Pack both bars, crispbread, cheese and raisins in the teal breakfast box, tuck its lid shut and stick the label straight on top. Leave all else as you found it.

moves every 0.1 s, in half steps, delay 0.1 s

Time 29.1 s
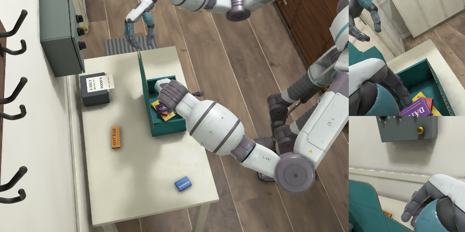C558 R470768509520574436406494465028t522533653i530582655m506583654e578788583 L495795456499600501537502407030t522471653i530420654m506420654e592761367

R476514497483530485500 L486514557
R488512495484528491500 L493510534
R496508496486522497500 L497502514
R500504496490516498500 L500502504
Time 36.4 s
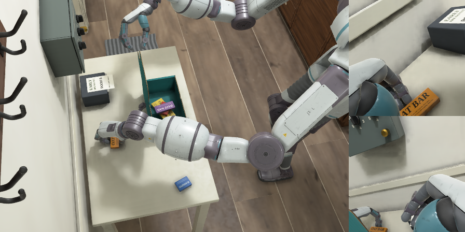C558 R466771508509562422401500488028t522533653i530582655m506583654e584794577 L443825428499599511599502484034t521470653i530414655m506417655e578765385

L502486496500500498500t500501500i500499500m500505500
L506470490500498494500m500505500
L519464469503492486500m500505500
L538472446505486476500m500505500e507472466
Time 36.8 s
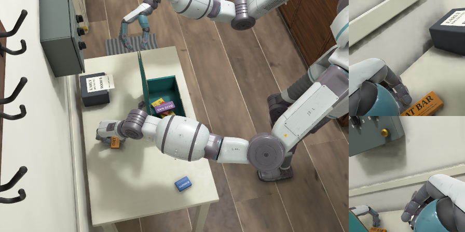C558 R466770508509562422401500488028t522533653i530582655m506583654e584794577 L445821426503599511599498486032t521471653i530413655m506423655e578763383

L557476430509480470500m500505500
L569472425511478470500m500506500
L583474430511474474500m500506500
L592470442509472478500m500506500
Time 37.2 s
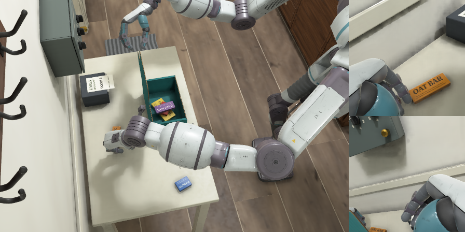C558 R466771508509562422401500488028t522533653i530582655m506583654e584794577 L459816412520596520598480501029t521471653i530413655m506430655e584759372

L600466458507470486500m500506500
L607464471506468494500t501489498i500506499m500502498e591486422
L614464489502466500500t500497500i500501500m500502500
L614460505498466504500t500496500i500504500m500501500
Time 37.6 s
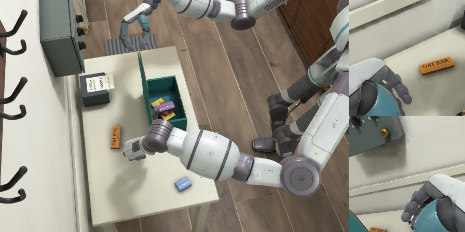C558 R466771508509562422401500488028t522533653i530582655m506583654e584794577 L481808406519594528594475522019t522465653i530416654m506435654e603756356

L611462525496466508500t499497501i500503501
L604462542492466510500t500495500i500504500
L591464566489466512500t500494500i500505500
L572466585487468513500t500494500i500506500
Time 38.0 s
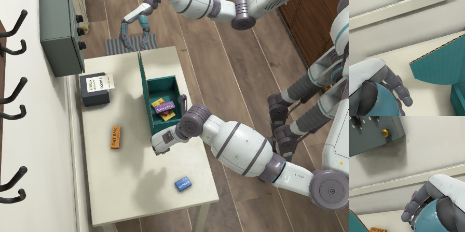C558 R466770508509562422401500488028t522533653i530582655m506583654e584794577 L501800414504597525588485546013t522461653i530420655m506436654e619755348

L544474604484472511500t500495500i500505500
L517480615484476507500t500495500i500506500e429558571
L491488622486480505500t500495500i500506500e404560592
R498500500 L475492621486482503500t500495500i500506500e396556606
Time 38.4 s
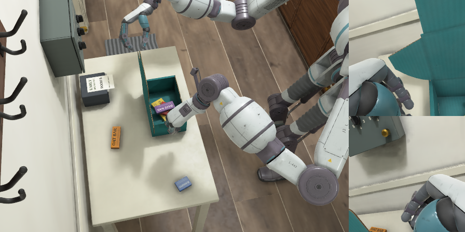C558 R466770508509562422401500488028t522533653i530582655m506583654e584794577 L506796435493599516578496562003t522455653i530428655m506436654e608766360

L465500618488482501500t500495500i500506500e395550619
L461500614488482501500t500495500i500506500e399538622
L464506598492478500500t500491497i500506498m500503499e417530614
L471506577494478500500t501483494i500512495m500505498
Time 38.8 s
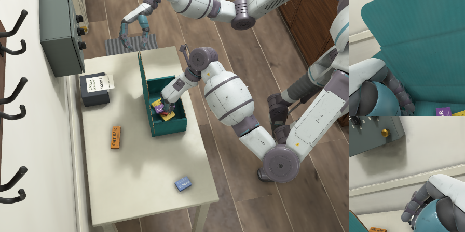C558 R466771508509562422401500488028t522533653i530582655m506583654e584794577 L499796457491599508569501572000t522449653i530434655m506437654e588774384

L482506547496482500500m500504498
L493504522498490500500t501490497i499508497m500502499
L498502506500494500500t500499499i499502499m500499500
Lt500500499i500501499
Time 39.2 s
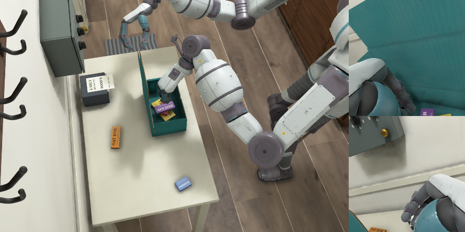C558 R466771508509562422401500488028t522533653i530582655m506583654e584794577 L496797463491599505562502579000t521448653i530434655m506438654e583776393

L500500500500500500500
Li500502500
L500500498t500499500i500501500m500499500
L509498482500504502500t500509501i500492501m500490502
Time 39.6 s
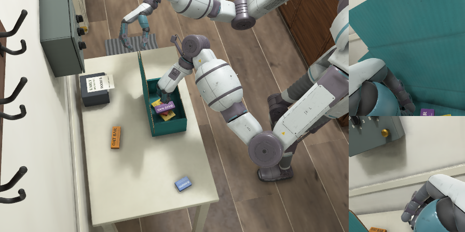C558 R466771508509562422401500488028t522533653i530582655m506583654e584794577 L496797463491599505562502579000t521449652i530434655m506437654e583776393

L522496461500506504500t500526502i501478502m500479502
L537494432500510506500t500534501i500467501m500468501e553486420
L546494414500514508500t500529500i499476500m500477500e574478397
L546494400500516510500t500516499i499484498m500483499e591466382
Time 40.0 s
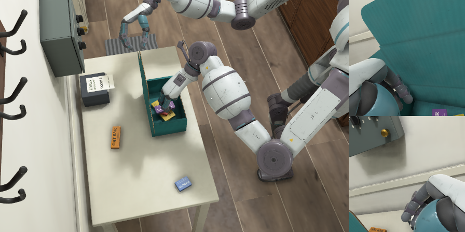C558 R466771508509562422401500488028t522533653i530582655m506583654e584794577 L503796451487599505567505574055t521481654i530404656m506407655e593774379

L540496394500520510500m500490499e601454382
L523496391500524510500e603436382
L509498390500528508500e601424388
L487498390500532506500e588414400
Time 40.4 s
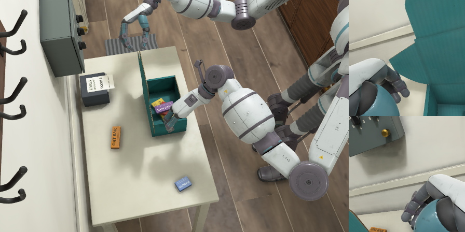C558 R466770508509562422401499488028t522533653i530582655m506583654e584794577 L508795429481598508578510562070t521487653i530397655m506397654e614762355

L470502395500536506500e573414417
L446502406500538504500e548424440
L429502419498538502500
L409502438498538498500
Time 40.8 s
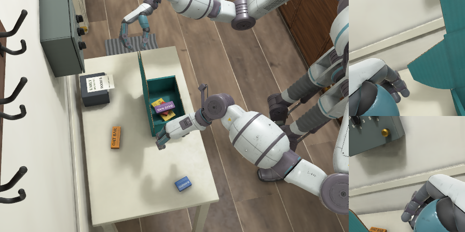C558 R466770508509562422401499488028t522533653i530582655m506583654e584794577 L498795410482598511591513539070t521487653i530397655m506397654e623747342

L398506458496536496500
L389506479496534496500
L384508497494530494500e414508540
L384512511492528494500
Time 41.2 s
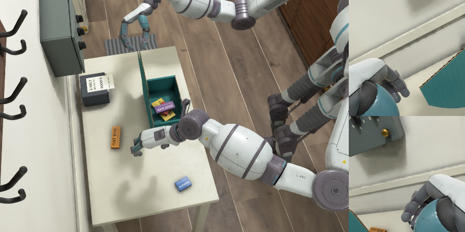C558 R466771508509562422401500488028t522533653i530582655m506583654e584794577 L477797404489599511598509516070t521487653i530397655m506397654e611746347

L385514523490526494500
L389520531490524494500
L394526539490524494500
L402538546490524494500
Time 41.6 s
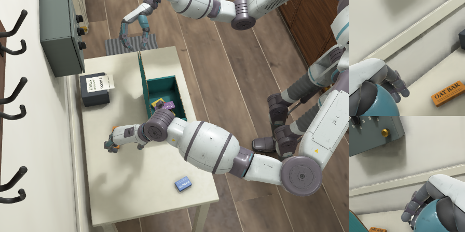C558 R466771508509562422401500488028t522533653i530582655m506583654e584794577 L455801409495600506600505497070t521487653i530397655m506397654e590749361

L414548552490524496500
L438552549492520498500e437506565
L464550540494516500500
L485538525496510500500
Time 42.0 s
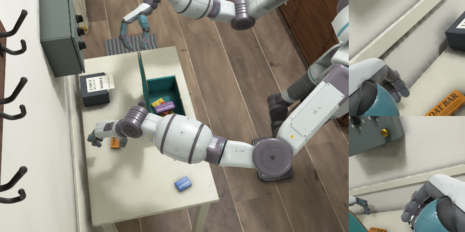C558 R465771508509562422401500488028t522533653i530582655m506583654e584794577 L442811417499600501598501482070t521487653i530397655m506397654e576750374

L495522516498506502500
L498510508
hold
hold
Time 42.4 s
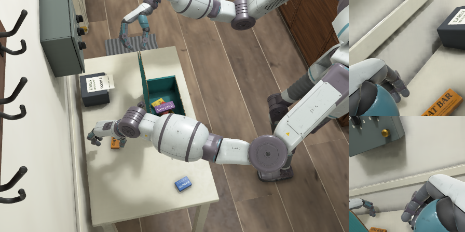C558 R466770508509562422401500488028t522533653i530582655m506583654e584794577 L441814419498600500598502480070t521487653i530397655m506397654e575751376

hold
L501510512
L499520524
L499530534
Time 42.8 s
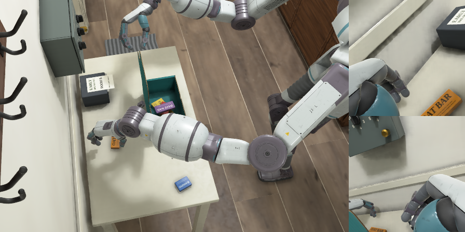C558 R466770508509562422401500488028t522533653i530582655m506583654e584794577 L441816421498600500598502480070t521487653i530397655m506397654e574752377

L499532534
L501536524500498500500
L501536512
L500532504
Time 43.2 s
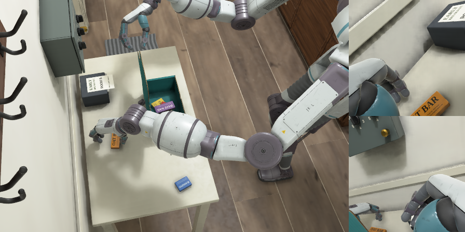C558 R466771508509562422401500488028t522533653i530582655m506583654e584794577 L441823426498600500598502481070t521487653i530397655m506397654e574756381

L500526500
L500516500
hold
hold
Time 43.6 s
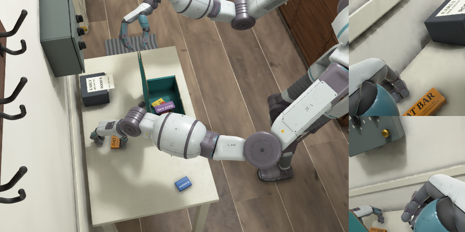C558 R466770508509562422401500488028t522533653i530582655m506583654e584794577 L441826427498600500598502481070t520488653i530397655m506397654e573757383

Lt501499500
Lt501495500i500502500m500502500
L500504498t501493500i500505500m500505500
L500502498t501494500
Li500505500m500505500
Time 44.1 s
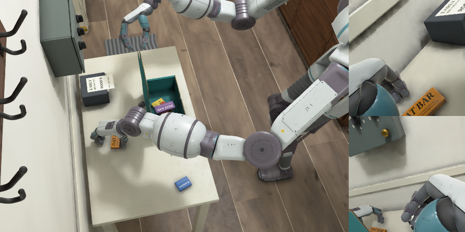C558 R466771508509562422401500488028t522533653i530582655m506583654e584794577 L442826427499600500598501481065t521485653i530400655m506400654e573757383

Lt500495500i500505500m500505500
L500502500i500505500m500505500
Li500505500m500505500
Lt500495500i500505500m500505500
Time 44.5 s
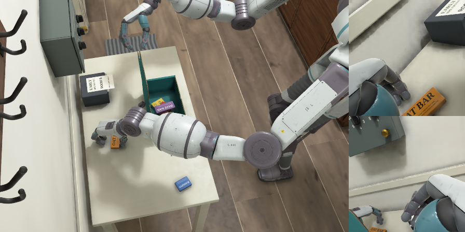C558 R466770508509562422401500488028t522533653i530582655m506583654e584794577 L442826427499600500598501481056t521482653i530406655m506406654e574757382

Li500505500m500505500
Lt501495500i500505500m500505500
Lt501495500i500505500m500505500
Lt500495500i500505500m500505500
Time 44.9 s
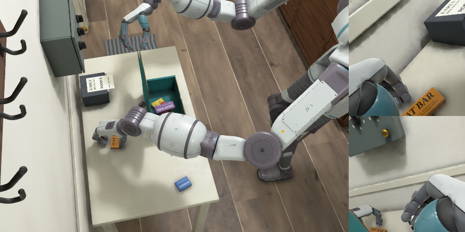C558 R466770508509562422401500488028t522533653i530582655m506583654e584794577 L442826427498600500598501481046t521479653i530412655m506413654e574757382

Lt500495500i500505500m500505500
Lt500494500i500505500m500505500
Lt500494500i500505500m500505500
Lt500494500i500505500m500505500
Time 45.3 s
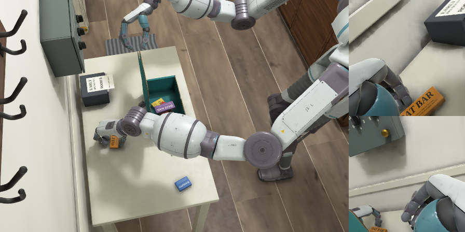C558 R466770508509562422401500488028t522533653i530582655m506583654e584794577 L442826427498600500598501481036t521475653i530419655m506419654e574757382

Lt500498500i500502500m500505500
Li500500499m500505500
L498502498m500505500
Lt501494499i500503499m500501499
